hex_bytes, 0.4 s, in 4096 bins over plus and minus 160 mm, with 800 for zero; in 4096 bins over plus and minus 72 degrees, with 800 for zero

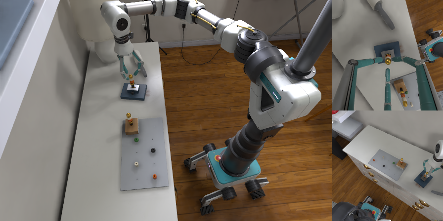R -188 742 718, 0 100 -1, 68 -1 -74, 36, tips 0 -25 199, 21 12 200, -20 12 199. Camera 1689, -1 83 56, 100 1 0

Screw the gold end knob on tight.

83183A63F93E6EA7FECC0800800800800800800800800800
